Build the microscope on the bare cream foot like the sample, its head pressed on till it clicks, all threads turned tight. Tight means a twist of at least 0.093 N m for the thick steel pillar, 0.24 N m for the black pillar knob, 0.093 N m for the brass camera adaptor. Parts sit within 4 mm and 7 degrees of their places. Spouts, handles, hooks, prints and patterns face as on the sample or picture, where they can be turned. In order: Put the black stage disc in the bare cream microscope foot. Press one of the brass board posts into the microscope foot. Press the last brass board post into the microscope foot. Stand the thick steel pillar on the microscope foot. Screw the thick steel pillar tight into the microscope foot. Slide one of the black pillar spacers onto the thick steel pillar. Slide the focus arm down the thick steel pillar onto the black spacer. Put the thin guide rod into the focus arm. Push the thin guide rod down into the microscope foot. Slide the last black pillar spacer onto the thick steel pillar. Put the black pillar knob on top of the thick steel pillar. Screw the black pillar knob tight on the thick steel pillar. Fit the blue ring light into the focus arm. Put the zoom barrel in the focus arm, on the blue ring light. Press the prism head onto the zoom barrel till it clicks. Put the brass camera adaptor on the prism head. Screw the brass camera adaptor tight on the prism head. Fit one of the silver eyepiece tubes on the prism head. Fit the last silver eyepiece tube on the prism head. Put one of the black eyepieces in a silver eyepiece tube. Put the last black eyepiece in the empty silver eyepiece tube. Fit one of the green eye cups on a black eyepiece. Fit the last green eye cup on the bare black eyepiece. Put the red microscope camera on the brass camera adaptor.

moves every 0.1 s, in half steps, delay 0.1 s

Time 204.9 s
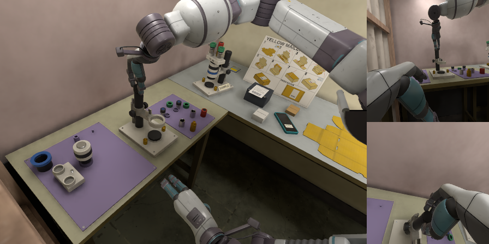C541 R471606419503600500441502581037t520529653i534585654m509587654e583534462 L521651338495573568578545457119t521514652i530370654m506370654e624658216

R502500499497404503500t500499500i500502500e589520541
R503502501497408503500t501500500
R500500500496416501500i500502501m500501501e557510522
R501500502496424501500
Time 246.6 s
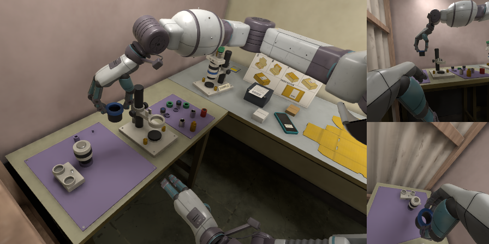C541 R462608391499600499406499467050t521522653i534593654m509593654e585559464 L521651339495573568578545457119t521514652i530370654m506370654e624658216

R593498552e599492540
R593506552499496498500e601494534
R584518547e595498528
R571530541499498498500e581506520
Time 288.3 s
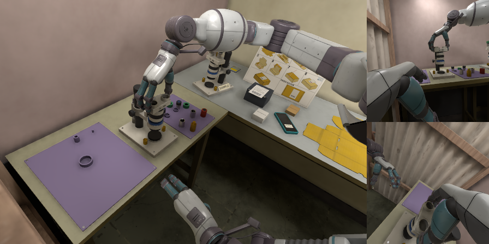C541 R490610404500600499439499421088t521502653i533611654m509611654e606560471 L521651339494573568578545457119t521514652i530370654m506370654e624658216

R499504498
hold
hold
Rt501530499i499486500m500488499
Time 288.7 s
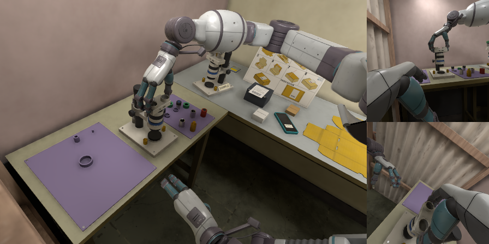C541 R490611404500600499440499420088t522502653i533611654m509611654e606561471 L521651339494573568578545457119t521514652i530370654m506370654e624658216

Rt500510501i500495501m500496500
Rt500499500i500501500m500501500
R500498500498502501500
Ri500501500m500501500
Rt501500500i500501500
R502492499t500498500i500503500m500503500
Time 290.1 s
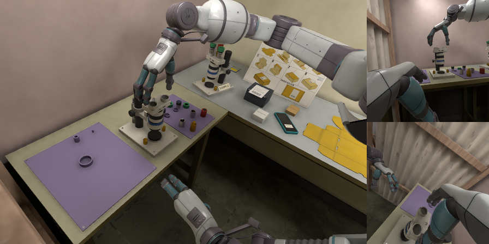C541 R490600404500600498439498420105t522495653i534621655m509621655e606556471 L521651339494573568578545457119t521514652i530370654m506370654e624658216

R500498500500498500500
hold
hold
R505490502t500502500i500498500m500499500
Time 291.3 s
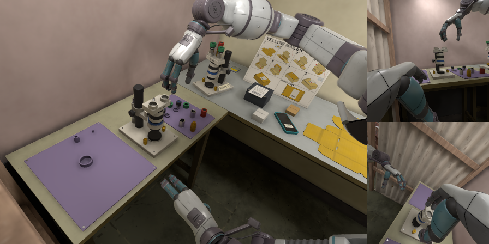C541 R514596415500600499432499426062t521517653i534599655m509599655e634553474 L521651339495573568578545457119t521514652i530370654m506370654e624658216

R578548541501514497500t500509500i500490500m500494500
R564568532501514497500t500507500i500495500m500495500
R549586525501514497500t500502500i500496500m500496500
R531596517499512498500t500502500
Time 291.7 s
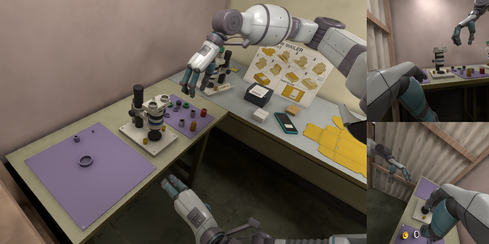C541 R528609422501600500425501434045t521525653i534590655m509591655e653554472 L521651338495573568578545457119t521514652i530370654m506370654e624658216

R520598510499510498500t500504499i500496499m500497499
R511592507502508499500t500501500i500499500m500499500
R505584502502506499500t500501500i500501500
R503570501500504500500
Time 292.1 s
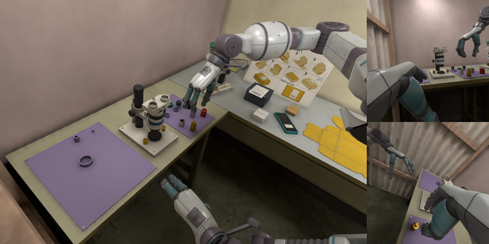C541 R531628423502600500421502439041t521527653i534588654m509589654e656556471 L521651339495573568578545457119t521514652i530370654m506370654e624658216

R500554500i500501500
R500538500
R500526500
R500512500
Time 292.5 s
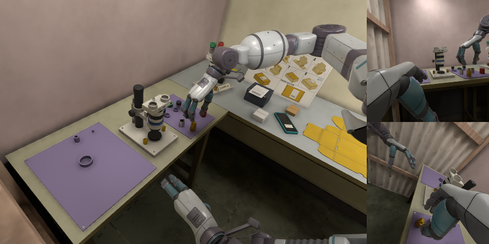C541 R531637423502600500421501439041t521527653i534589655m509589655e655559471 L521651339494573568578545457119t521514652i530370654m506370654e624658216

hold
hold
R500510500
R500524500e496498501
R500538500500502500500
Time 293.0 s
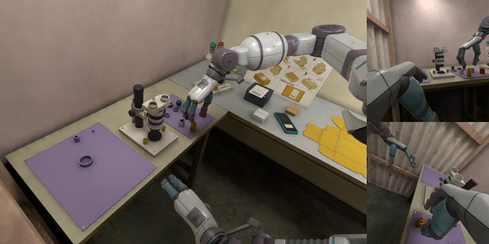C541 R531639423502600500421501439041t521527653i534589655m509589655e654559471 L521651339494573568578545457119t521514652i530370654m506370654e624658216

R501542502
R501544502
R500538500
R499526498
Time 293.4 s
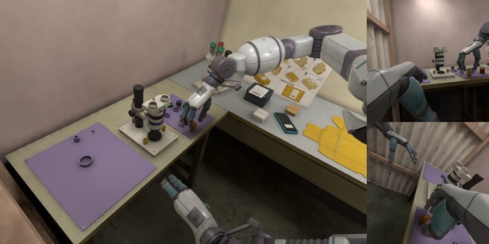C541 R531648423502600500420501440041t521527653i534589655m509589655e653561471 L521651339494573568578545457119t521514652i530370654m506370654e624658216

R500514500
hold
hold
hold
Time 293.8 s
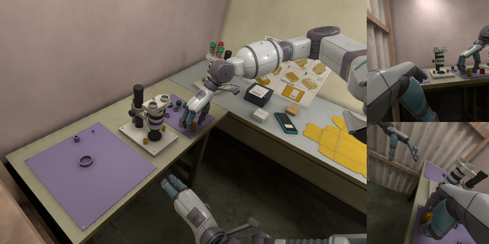C541 R531650423502600500420501440041t521527653i534589655m509589655e652561471 L521651339494573568578545457119t521514652i530370654m506370654e624658216

R500502500t500503500i500497500m500496500
Rt500505500i500495500m500495500
Rm500495500
Rt500504500i500495500m500495500
Rt500504500i500495500m500495500
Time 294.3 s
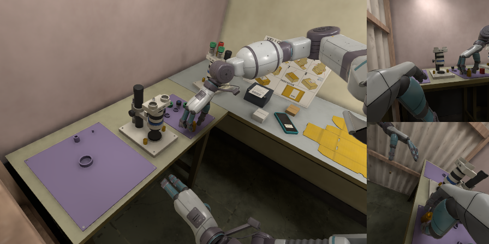C541 R531651423502600500420501440032t521531653i534584655m509584655e652561471 L521651339494573568578545457119t521514652i530370654m506370654e624658216

Ri500495500m500495500
Rt500504500i500495500m500494500
Rt500504500i500495500m500494500
Rt500504500i500495500m500494500
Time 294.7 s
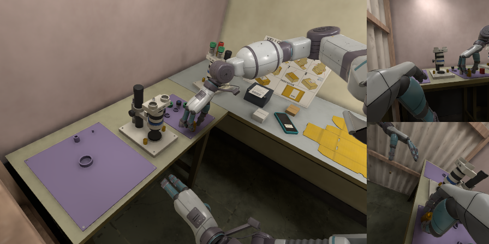C541 R531651423502600500420501440022t522535653i534578655m509578655e652561471 L521651339494573568578545457119t521514652i530370654m506370654e624658216

Rt500504500i500495500m500494500
Rt500499500i500495500m500500499
Ri500495500
R500500500t500505499i500499500m500496499
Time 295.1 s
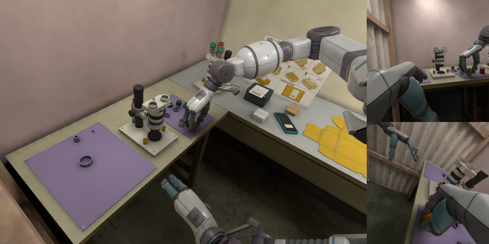C541 R531651423502600500420501440018t522535654i534573655m509575655e652561471 L521651339494573568578545457119t521514652i530370654m506370654e624658216

Rt501512498i499498499m499493499
hold
Rt501512497i499496498m499494497
R500494500
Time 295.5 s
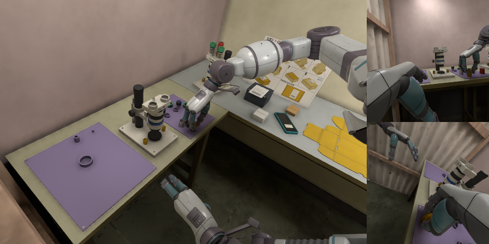C541 R531650423502600500420501440015t522537654i533573655m509574655e652561471 L521651339494573568578545457119t521514652i530370654m506370654e624658216

R500480500
R500458500500498500500t500511497
R500438500500494500500
R500418500500488500500t500512497m500493498
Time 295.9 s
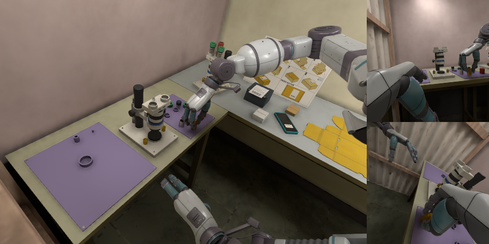C541 R531645423502600500421501439015t522538653i534573654m509574655e654559471 L521651339494573568578545457119t521514652i530370654m506370654e624658216

R500402500500482500500t500513496i499495498m500492497
R500392500500478500500t501514496i499494498
R498388501500474500500t501515496m500491496e491478503
R493386498500472500500
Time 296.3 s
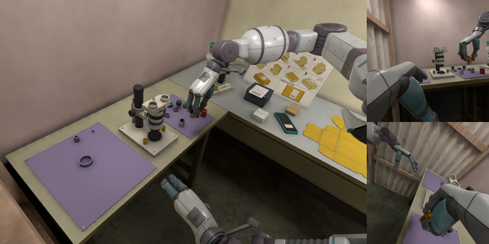C541 R531624423501600500429501429015t522538653i534573654m509574655e654555471 L521651339494573568578545457119t521514652i530370654m506370654e624658216

R485386495499470498500
R473392488499470498500
R455400482499470498500
R433418473499470498500e392490506
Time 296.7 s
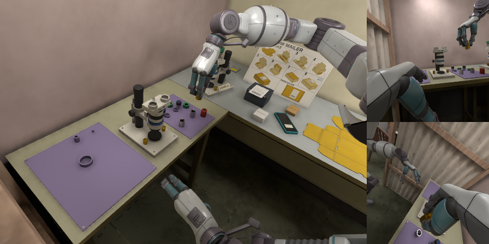C541 R526599421500600500448500414015t522538653i534573654m510574655e643553473 L521651339494573568578545457119t521514652i530370654m506370654e624658216

R413442465499470498500
R401468459499472498500
R397492455500474500500
R400504457502478499500e371504477
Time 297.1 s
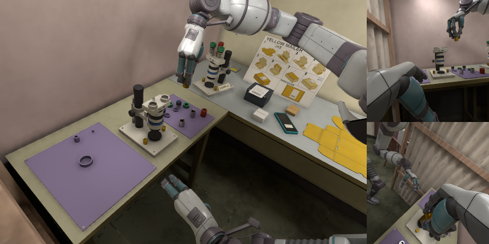C541 R509591415501600499465500406015t522538653i534573654m510574655e615553473 L521651339494573568578545457119t521514652i530370654m506370654e624658217

R408510460502482499500e387502474
R422512466501486502500e406504474
R440522474e438512479
R463526485501498502500e464510487
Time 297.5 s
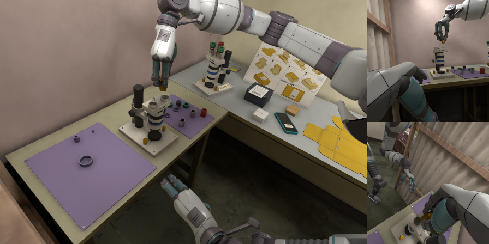C541 R491593408502600500477500403015t522538653i534573654m510574655e595555468 L521651338494573568578545457119t521514652i530370654m506370654e624658216

R483526493
R496520499
hold
hold
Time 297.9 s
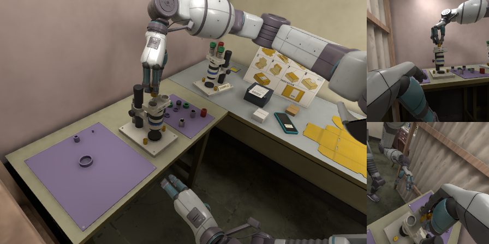C541 R487598407501600500477500403015t522538653i534573654m510574655e593556467 L521651339494573568578545457119t521514652i530370654m506370654e624658216

hold
R501506497499498503500m499490495
R501512497
R501514497499500503500
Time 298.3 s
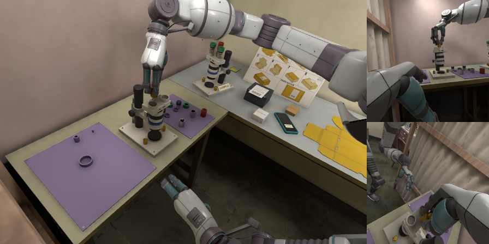C541 R487599406500600500478500402015t522538653i534573654m510573655e593557467 L521651339494573568578545457119t521514652i530370654m506370654e624658216

R500508500
R500508500
R500508500
R500508500
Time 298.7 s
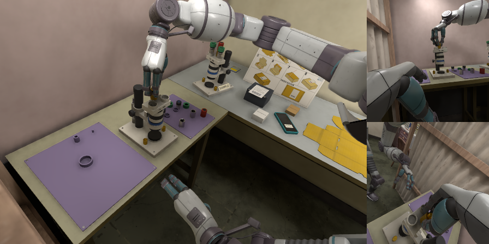C541 R487601406499600499477499403015t522538653i534573654m509573655e594558467 L521651339494573568578545457119t521514652i530370654m506370654e624658216

R500506500
R500504500
hold
hold
R500502500499526498500
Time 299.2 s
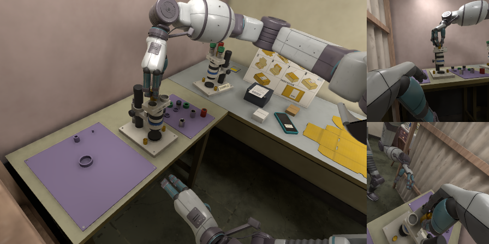C541 R487602406499600499477499403015t522538653i534573654m509573655e594558467 L521651339494573568578545457119t521514652i530370654m506370654e624658216

R500500500497552499500e546488516
R503500501498572501500
R503498501498580501500
R500498500498582501500
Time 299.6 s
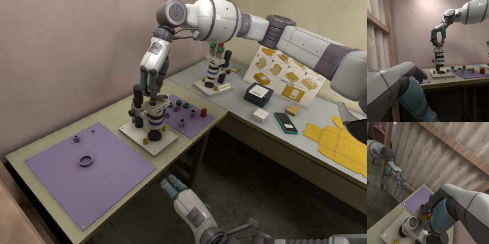C541 R487602406500600500442500418015t522538653i534573654m509573654e604556470 L521651339495573568578545457119t521514652i530370654m506370654e624658216

R497498499499578503500e544476512
R499498498499576503500
R500496500499576503500
R500496500498578501500
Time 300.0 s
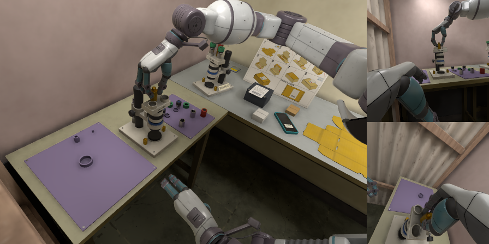C541 R487602406500600499405500468015t522538653i534573654m509573654e611552472 L521651339495573568578545457119t521514652i530370654m506370654e624658216

R499496498498580501500
R497496499500582500500
R497496499500588500500
R497496499500594500500
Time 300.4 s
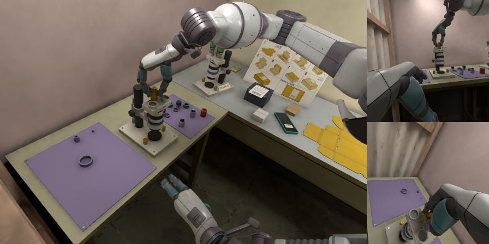C541 R487602406500600498404501527015t522538653i534573654m509573654e605552471 L521651339494573568578545457119t521514652i530370654m506370654e624658216

R497496499500602500500
R498496501502610499500e388496459
R498496501501614497500
R499496498501608497500e388498446
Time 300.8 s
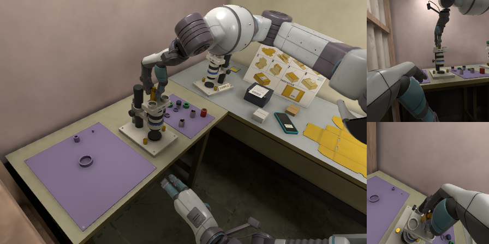C541 R487602407499600497441502581015t522538653i534573654m509573654e585553464 L521651339494573568578545457119t521514652i530370654m506370654e624658217

R499498498501592497500e408460450
R499496498503576497500e430412457
R503494501503552497500t500515496i499496499m499490496e455420469
R501494502502524499500
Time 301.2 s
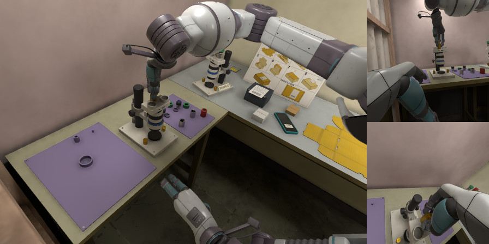C541 R487602407499600498499502600015t522537653i534573654m509573654e570542457 L521651339494573568578545457119t521514652i530370654m506370654e624658216

R501496502
hold
hold
hold
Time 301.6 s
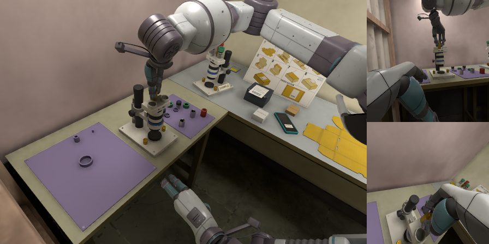C541 R487602407499600499505501600015t522537653i533573655m509573655e570541456 L521651339494573568578545457119t521514652i530370654m506370654e624658216

Rt500514496
Rt500507498i500498499m500495498e497484497
R501498497t500499500i500501500m500500501e499476496
Rm500501500e498468494
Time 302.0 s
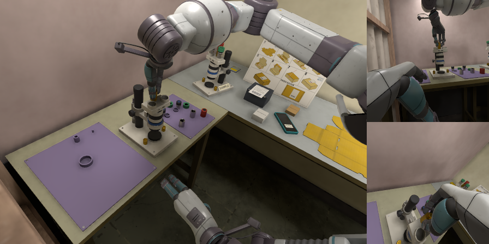C541 R487602407499600499504501600016t522537653i534573654m509573655e570539456 L521651339494573568578545457119t521514652i530370654m506370654e624658216

R501498496500494500500i500501500e504470499
R501498497500474500500t500499500i500501500m500501499e520466508
R500498500500450500500i500502500m500501500
R503500501500422500500t500495500i500506500m500506500e568488537
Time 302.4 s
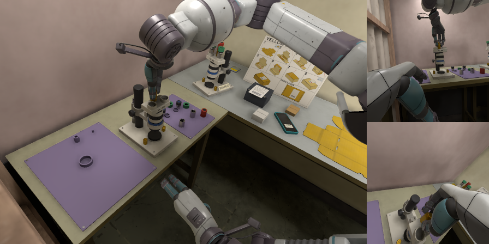C541 R487602406499600499492501600019t522535654i534575655m509575655e573533457 L521651338495573568578545457119t521514652i530370654m506370654e624658216

R503500501500404500500i500508500m500509500
R503498501501396502500t499498500i500506500m500509499e605508552
R503500501501396504500t499501500i500502500m500503500
R503500501499398504500e608516541
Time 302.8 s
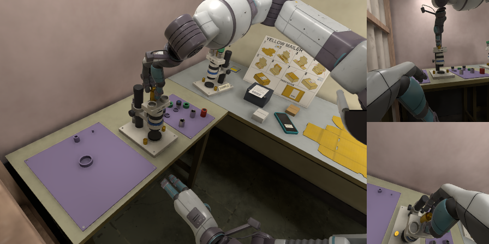C541 R487602406501600500431501572031t522531654i534583655m509584654e592534466 L521651339495573568578545457119t521514652i530370654m506370654e624658216

R503502501499402503500m500498500
R501498502499410503500t500501500
R499500503499418503500e559516517
R499500503496424501500 Le500500500
